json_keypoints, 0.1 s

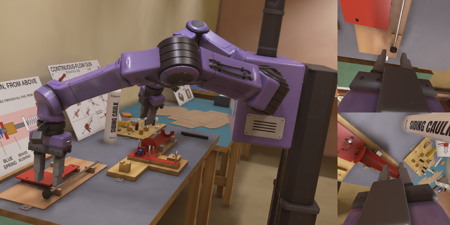R 424 -195 124, 15 -39 -91, 70 -61 38, 30. L 590 354 62, 0 0 -100, -98 19 0, 41. Base. Camera 228 1367 492, 7 -98 -21, -99 -10 12
{"right": {"points": [405.7, -148.3, 233.0, 406.6, -179.3, 114.4, 441.6, -210.0, 133.3]}, "left": {"points": [589.9, 354.7, 181.6, 559.6, 360.1, 61.7, 619.8, 348.6, 61.6]}, "base": [0.0, 0.0, 0.000]}

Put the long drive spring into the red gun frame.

{"right": {"points": [401.3, -207.8, 233.6, 413.2, -227.6, 113.2, 441.8, -264.1, 132.5]}, "left": {"points": [589.8, 354.7, 181.7, 559.5, 360.3, 61.7, 619.8, 348.8, 61.6]}}
